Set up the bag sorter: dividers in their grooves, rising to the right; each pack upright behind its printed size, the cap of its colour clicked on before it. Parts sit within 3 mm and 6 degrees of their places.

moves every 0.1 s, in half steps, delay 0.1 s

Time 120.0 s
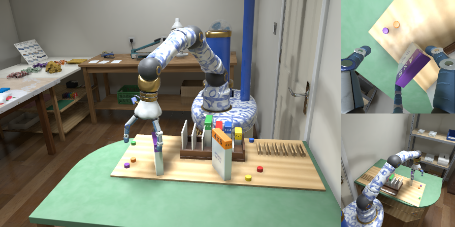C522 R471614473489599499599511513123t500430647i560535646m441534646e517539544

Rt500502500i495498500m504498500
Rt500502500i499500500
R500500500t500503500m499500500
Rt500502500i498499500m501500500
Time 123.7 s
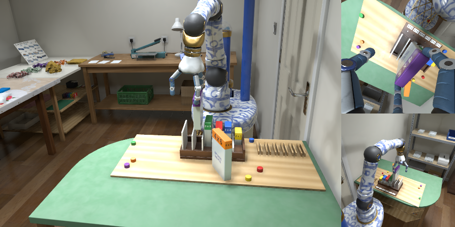C522 R511586502491599509597510480113t500437647i556532646m443531646e542514573

hold
Ri488498501m512499501
hold
R498504499
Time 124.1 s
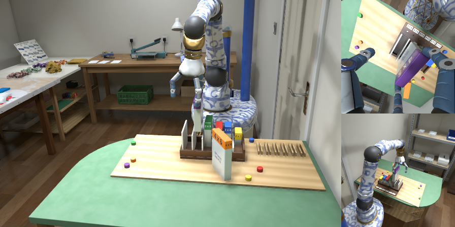C522 R511586502491599509597510480113t500437647i556532646m443532646e542514573

R497512498i487498501m513498501
R497522498502498501500
R500532500
R502542501500500500500
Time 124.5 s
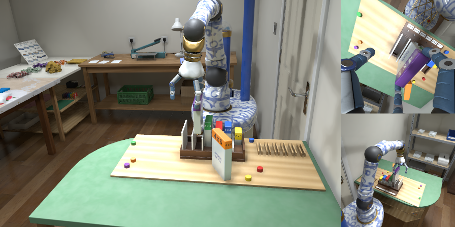C522 R511590502491599510598511481113t500437647i556532646m444532646e541515572

R500546500m514498501
R497548500i486498501
R500548500
R500538500m515498501
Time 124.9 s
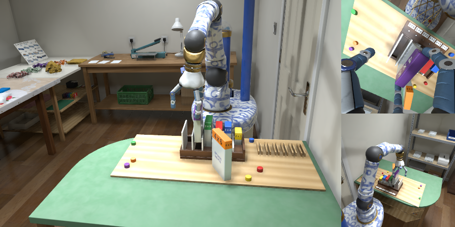C522 R511599502491599510598511481113t500437647i556532646m444532646e540515570

R500522500
R500512497i485498501m515497501
R499506494
R500508497498500499500
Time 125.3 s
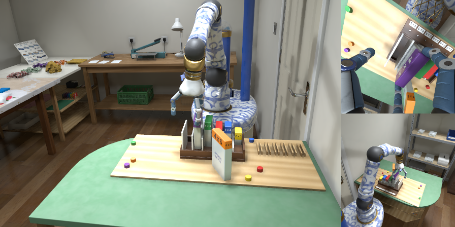C522 R511605501491599510598511481113t500437647i556532646m444532646e540516568

R500512503496500499500m516497501
R500516510494500501500i484498501
R501520513492500501500
R500520510492500501500m516497501
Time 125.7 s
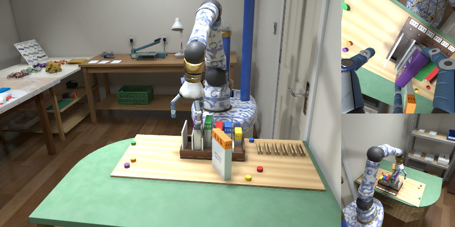C522 R511608502491599507597511480113t500437647i556532646m444532646e540515570

R500516507
R500510503i483497501
Rm517497501
hold
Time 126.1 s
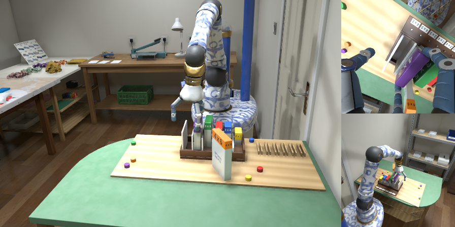C522 R511611503490599504597510480113t500437647i556532646m444532646e540515571

hold
Rt500494500i488500503m512500502
Rt500488500i493504504m506503504
Rt500488500i496505504m502505504
Ri497504502m500505502
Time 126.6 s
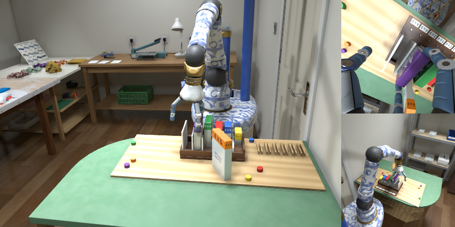C522 R511611503490599504597510480122t500428647i558536648m444535648e540515571

Ri499503501m499503501
Ri500502500m498502500
Ri501502500m497502499
Ri502501499m493500498
Ri503501499m493499498
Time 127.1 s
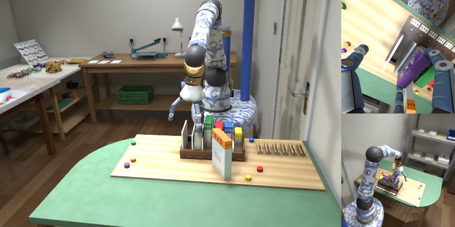C522 R511612503490599504597510480131t500423647i559540649m440540649e540515571

Ri505499498m495499498
Ri506498498
hold
hold
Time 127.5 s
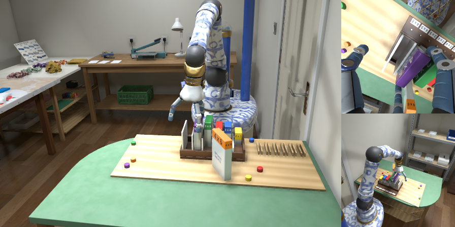C522 R511612503490599504597510480136t500423647i564539648m435538647e540515571

hold
hold
hold
hold
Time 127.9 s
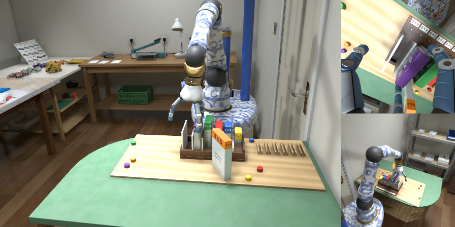C522 R511612503490599504597510480137t500423647i566538647m434539647e540515571

R500480500
R500460500t500503500i498499500m501499500
R501454498t500509500i493496500m506496500
R505462494500498500500t500512500i490494500m509494500
